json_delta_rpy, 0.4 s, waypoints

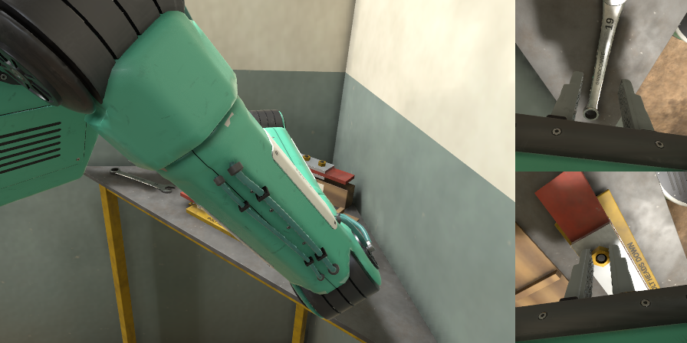R 521 -73 914, 0 0 -100, -94 35 0, 18. L 507 344 933, 0 0 -100, -98 -20 0, 40. Base. Camera -83 -532 1403, 71 55 -45, 63 -78 4

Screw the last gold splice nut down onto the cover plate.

{"right": {"position": {"x": 0.1, "y": 1.1, "z": 0.2}, "rotation": {"roll": 0.1, "pitch": 0.0, "yaw": -0.3}, "grip": 0.27}, "left": {"position": {"x": 0.2, "y": -0.2, "z": 0.0}}, "base": {"forward": 0.1, "left": -0.1, "turn_left": 0.0}}
